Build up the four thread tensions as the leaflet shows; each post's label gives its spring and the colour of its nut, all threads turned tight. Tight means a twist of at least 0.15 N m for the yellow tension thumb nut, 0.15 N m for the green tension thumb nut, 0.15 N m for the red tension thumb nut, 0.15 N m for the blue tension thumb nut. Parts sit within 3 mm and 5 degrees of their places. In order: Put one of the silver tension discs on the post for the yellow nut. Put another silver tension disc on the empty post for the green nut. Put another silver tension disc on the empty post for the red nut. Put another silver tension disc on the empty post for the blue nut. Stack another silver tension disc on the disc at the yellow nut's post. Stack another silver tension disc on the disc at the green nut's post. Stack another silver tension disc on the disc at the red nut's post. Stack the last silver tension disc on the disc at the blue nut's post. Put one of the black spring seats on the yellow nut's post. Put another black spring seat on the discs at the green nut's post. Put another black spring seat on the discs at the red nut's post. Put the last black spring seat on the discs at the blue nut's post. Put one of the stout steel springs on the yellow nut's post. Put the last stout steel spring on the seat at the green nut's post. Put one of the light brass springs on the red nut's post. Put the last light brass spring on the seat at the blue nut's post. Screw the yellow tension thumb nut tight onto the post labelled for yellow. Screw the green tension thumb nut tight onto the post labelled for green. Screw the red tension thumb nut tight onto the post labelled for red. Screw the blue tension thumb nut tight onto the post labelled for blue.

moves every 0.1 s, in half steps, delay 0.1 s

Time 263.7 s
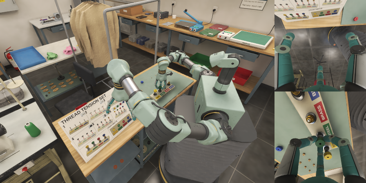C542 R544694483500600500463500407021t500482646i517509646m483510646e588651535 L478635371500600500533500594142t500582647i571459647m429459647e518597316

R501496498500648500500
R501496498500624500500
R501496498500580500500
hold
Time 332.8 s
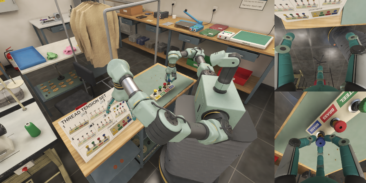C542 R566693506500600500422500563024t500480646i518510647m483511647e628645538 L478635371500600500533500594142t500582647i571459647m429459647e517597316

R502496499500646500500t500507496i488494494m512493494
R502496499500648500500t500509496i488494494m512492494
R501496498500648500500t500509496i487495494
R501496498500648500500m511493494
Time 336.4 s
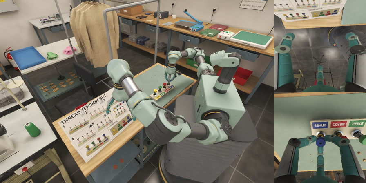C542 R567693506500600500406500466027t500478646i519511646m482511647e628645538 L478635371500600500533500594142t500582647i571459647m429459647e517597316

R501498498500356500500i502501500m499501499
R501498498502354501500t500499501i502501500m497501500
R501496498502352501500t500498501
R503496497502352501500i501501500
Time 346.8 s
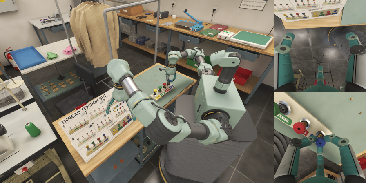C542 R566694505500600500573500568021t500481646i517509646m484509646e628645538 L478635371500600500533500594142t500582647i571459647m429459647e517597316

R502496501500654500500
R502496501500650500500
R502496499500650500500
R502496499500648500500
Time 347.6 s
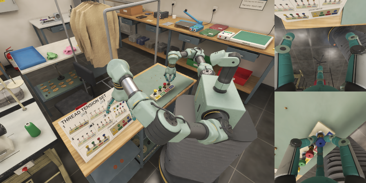C542 R566694506499600500560500420021t500482646i517510646m484509646e628645538 L478635371500600500533500594142t500582647i571459647m429459647e517597316

R504496499500648500500
R503496497500648500500
R503496497500648500500i490492494m512495494
R503496497498648499500
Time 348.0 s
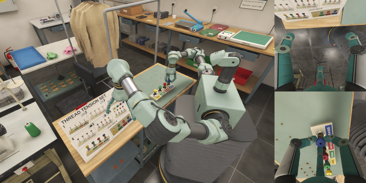C542 R566694506499600500482500402021t500482646i517510646m484509646e628645538 L478635371500600500533500594142t500582647i571459647m429459647e517597316

R503496497498648499500
R503496497498648499500
R503496497500648500500
R503494497500640500500
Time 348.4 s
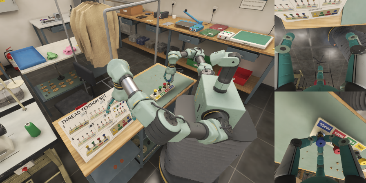C542 R566694506500600500416500447021t500482646i518509646m484510646e628645538 L478635371500600500533500594142t500582647i571459647m429459647e517597316

R503494497500602500500
R501494496500558500500i488494494
hold
hold
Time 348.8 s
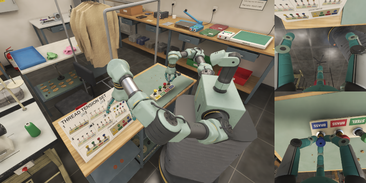C542 R566694506500600500401500488021t500482646i517509646m484510646e628645538 L478635371500600500533500594142t500582647i571459647m429459647e517597316

hold
hold
R501496496500496500500t500505498i494497498m505497498
R501496496500486500500t500501500i499500500m501500500
R501496496500448500500t500498500i501501500m499501500
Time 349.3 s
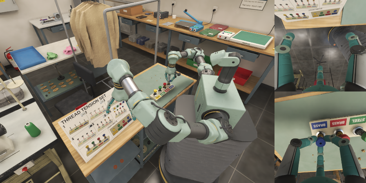C542 R566694506500600500401500487023t500481647i518510646m484510646e628645538 L478635371500600500533500594142t500582647i571459647m429459647e517597316

R501496496500406500500t500497500i503501500m498502500
R501496498500374500500t500496499i504501499m498502499
R502496499500360500500i504502500m498502500
R502498499500356500500t500496500i502501500
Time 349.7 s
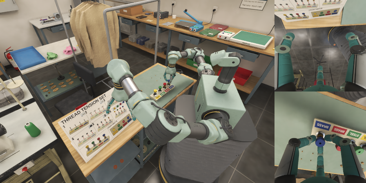C542 R566693506500600500425500434030t500477646i521511646m481511646e628645538 L478635371500600500533500594142t500582647i571459647m429459647e517597316

R502498499500354500500i501501501m498501501
R502498499500354500500m498501500
R501496498502354501500m498501500
R501496498502354501500i500501500
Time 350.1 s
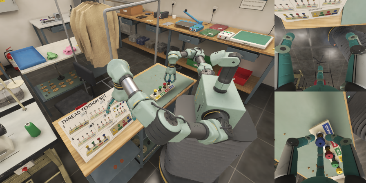C542 R566693506500600500496500400034t500475646i522512647m479513646e628645538 L478635371500600500533500594142t500582647i571459647m429459647e517597316

R501496496502354501500t500499500
R503498497500354500500
R503498497500354500500
R502498499500354500500
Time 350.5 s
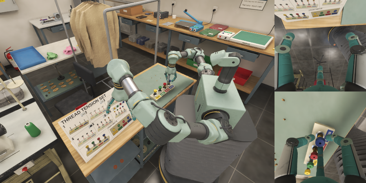C542 R567693506500600500570500429035t500474646i522513646m478513646e628645538 L478635371500600500533500594142t500582647i571459647m429459647e517597316

R501496498500356500500
R501496498500356500500
R501496498500354500500
R502498499502354501500
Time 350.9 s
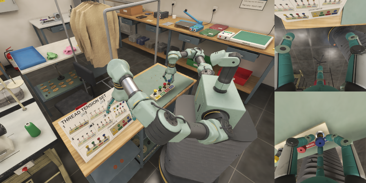C542 R566693506500600500600500502035t500474646i522513646m478513646e628645538 L478635371500600500533500594142t500582647i571459647m429459647e517597316

R502498499502354501500
R503498497500354500500
R501496496500354500500
R501496498500354500500
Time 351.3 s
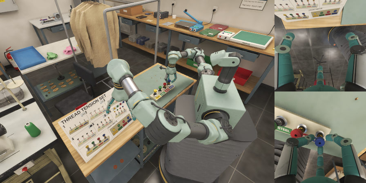C542 R567693506500600500567500574035t500474646i522513646m478513646e628645538 L478635371500600500533500594142t500582647i571459647m429459647e517597316

R501498498500354500500
R501498498500354500500
R502498499500354500500
R502496499500354500500
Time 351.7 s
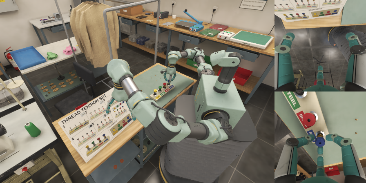C542 R566694506500600500492500600035t500474646i522513646m478513646e628646538 L478635371500600500533500594142t500582647i571459647m429459647e517597316

R502496499500356500500
R501496496500356500500
R501498496500362500500t500504500i497498500m503498500
R501498496500402500500i496497500
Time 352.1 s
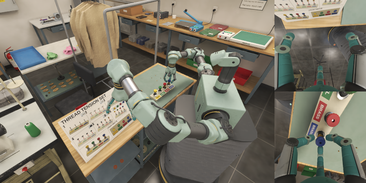C542 R566693506500600500423500564034t500475646i522513646m478513646e628646538 L478635371500600500533500594142t500582647i571459647m429459647e517597316

Rt500504500m504498500
Rt500504500i496497500m504498500
Rt500504500i497498500m504498500
Rt500503499i495497498m504497498
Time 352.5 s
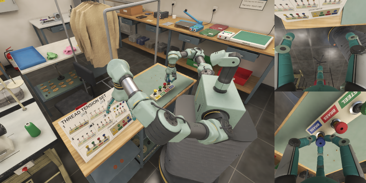C542 R566693506500600500410500544025t500480646i518510647m482511647e628646538 L478635371500600500533500594142t500582647i571459647m429459647e517597316

Rt500508496i488493493m511493494
Rt500513493i481489488m518489489
Rt500514493i480489488m519489489
hold
Rm519490489
Ri481489489
R501494496
hold
